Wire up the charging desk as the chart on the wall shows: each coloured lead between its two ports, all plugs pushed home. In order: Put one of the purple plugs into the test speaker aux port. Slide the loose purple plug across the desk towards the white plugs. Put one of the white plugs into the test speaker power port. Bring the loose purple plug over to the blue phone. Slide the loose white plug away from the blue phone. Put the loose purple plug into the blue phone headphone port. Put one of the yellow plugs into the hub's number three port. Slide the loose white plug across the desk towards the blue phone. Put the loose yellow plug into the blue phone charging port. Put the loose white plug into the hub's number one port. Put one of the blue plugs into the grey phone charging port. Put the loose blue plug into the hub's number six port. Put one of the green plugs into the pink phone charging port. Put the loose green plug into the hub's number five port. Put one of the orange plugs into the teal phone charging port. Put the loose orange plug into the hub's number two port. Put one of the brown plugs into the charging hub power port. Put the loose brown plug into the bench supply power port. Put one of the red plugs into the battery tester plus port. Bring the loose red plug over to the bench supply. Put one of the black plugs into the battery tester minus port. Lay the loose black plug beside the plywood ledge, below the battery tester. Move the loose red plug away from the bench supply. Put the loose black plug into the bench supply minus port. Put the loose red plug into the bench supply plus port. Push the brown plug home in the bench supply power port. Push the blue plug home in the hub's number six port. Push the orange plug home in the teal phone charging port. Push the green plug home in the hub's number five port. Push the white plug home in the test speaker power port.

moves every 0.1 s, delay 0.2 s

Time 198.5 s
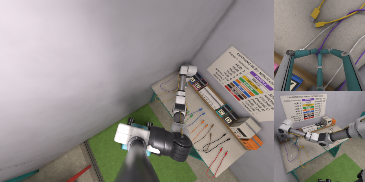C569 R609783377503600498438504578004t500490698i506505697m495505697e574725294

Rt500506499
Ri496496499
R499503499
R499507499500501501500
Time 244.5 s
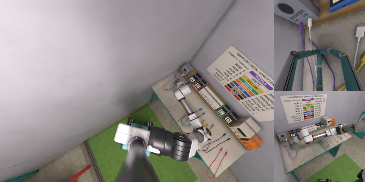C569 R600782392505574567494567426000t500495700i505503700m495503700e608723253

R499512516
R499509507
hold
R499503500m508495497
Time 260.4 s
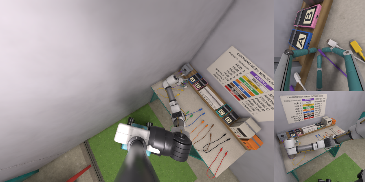C569 R626785384574565520438576483018t500484699i513507699m486507699e574736280

R499504499t500505500i496499500m504499500
R499504499t500504500i497500500m503500501
R499504499t500502499i496500499m503500499
R499504499t500502499i495500499m504500499
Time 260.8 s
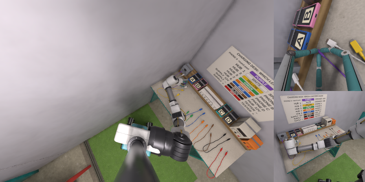C569 R626786385573565520438576483007t500491699i509503699m490503699e574736280

Rt500501499
Ri496501499
R499498499
R499493499
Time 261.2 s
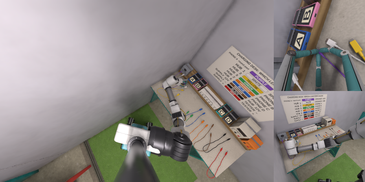C569 R626786385574565520438576483005t500492698i509502699m491502698e574736280

R498487499
R497483499
R496484499m503500499
R496488499
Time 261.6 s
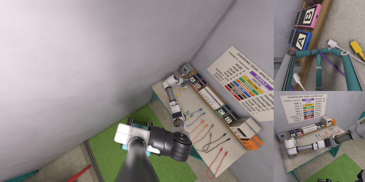C569 R626783384573565520437576483005t500492698i509503699m491503699e575736279

hold
R498497499
hold
hold
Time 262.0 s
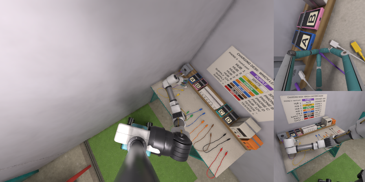C569 R625780384573565520437576483005t500492698i509503699m490504699e575736279

R498499499
R498498499
R498498499500501500500
hold
hold
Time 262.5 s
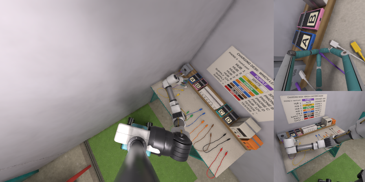C569 R625780384573565520437576483005t500492698i508503699m490504699e575736279

hold
R499497499
R499494499500499500500
R499490499500496500500
R499487498500493501500
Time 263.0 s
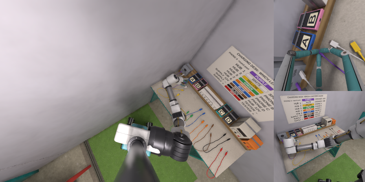C569 R625779384573565519437576483005t500492698i508503699m490504699e575735279

R500483498500489501500
R502481498500487501500
R507483502500486501500
R511488505500485501500
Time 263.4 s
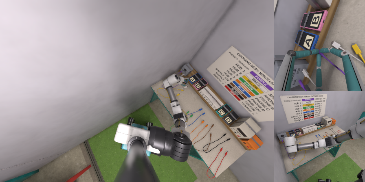C569 R625775384571566526438575478005t500492698i508503699m490504699e579736275

R514493507500486501500
R514497507499488501500t500501500i497499499m503499499
R511500506i498499500m502499500
R508501505500496501500t500499502i502501502m499501502
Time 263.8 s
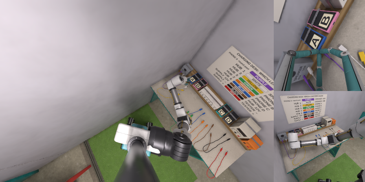C569 R628771387565567536442574467002t500492698i506503698m493503698e586734270

R504502503t500501500i499500500m501500500
R501504501t500503499i496498499m504498499
R499505499t500499500i501501500m500500501
R498505499499500501500i502501501m499501501
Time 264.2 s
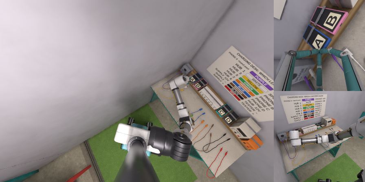C569 R631771389562568539443574464001t500493699i506503699m494504699e588733270

R499502500497500505500t500499501
R501499501493500511500
R503497502491500515500
R502498502490500516500t500497500i503501500m497502500
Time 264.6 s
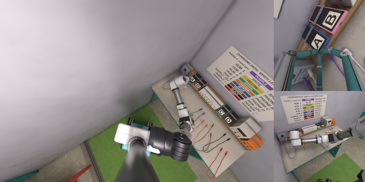C569 R631773389560570538441571463003t500492700i507504699m494504699e588733271

R501499501493500512500i503502501m496502501
Rt500498500
Ri503502501m497501501
Rt500498500i504503501m495503501
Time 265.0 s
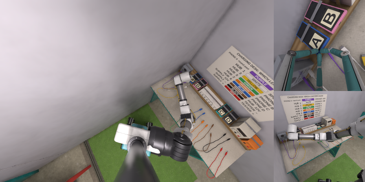C569 R631773389548582531430557457007t500489700i508504699m492505699e589729277

R498501499i505503501m495503500
Rt500498500i505503501
R497502498t500497500i506504501m497502500
R497501498500500499500i501501500m499501500
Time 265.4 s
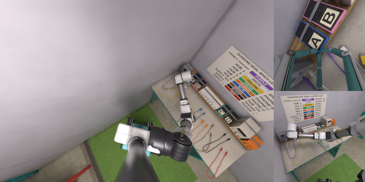C569 R631773389547583530430556456015t500487700i512507700m487507700e589729277

R496503497502500495500i499500499m501500500
R496504498505501491500
R496505498507501488500
R497504498508501488500
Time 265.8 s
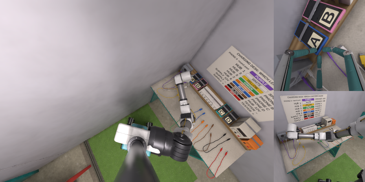C569 R630773388549581531431558457019t500485700i514508700m486508700e588730275

R497503499506500491500
R498502499
hold
hold
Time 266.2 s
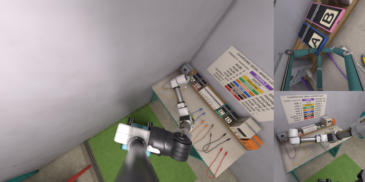C569 R630774388559572536438569462018t500485700i514508699m487508700e587733271

hold
R491500497501504498500t500499500i501500500m499500500
R484501495501508497500
R479506495501514496500
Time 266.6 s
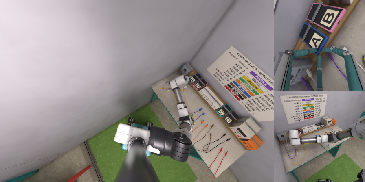C569 R630774388560571537439570464018t500484700i514508699m487508700e587733271

R481511497501518495500
R487517500502520495500
R493522501502520495500
R498523501502515496500
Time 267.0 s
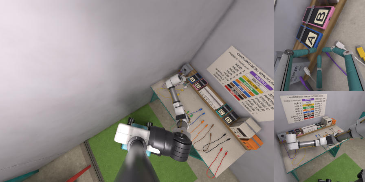C569 R625777386569568526437574476020t500484700i514508699m486508700e579735277

R500523501501509497500
R501518500500504498500
R500512500t500503500i498499500m503499500
R500507499t500506500i496498500m505497500
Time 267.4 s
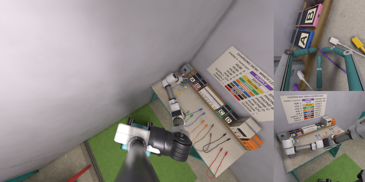C569 R625784386574565517437576485020t500484700i514508699m486508700e573734283

R499505499
Rt500505500i496499500m504499500
R499504499t500501500i500502501m501501500
R499504500t500504498i495499498m506499498
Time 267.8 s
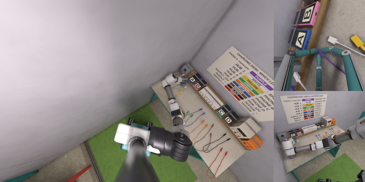C569 R626786386575564517437577486008t500490700i511504699m491503699e572734284

hold
R500504500t500504499i494500499m506499499
R499502499
R499498499
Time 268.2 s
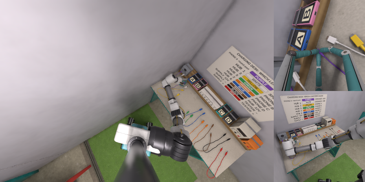C569 R626786387575564517437577486004t500493699i510502698m492502699e572734284

R499493499
R498488499
R497484498t500501499i495499498
R495484498
R494487498
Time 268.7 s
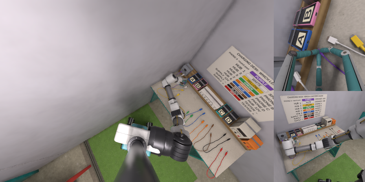C569 R625784386575565517437576485003t500494699i510504699m492503699e573734283

R495492499t500501500
R497496499
hold
hold
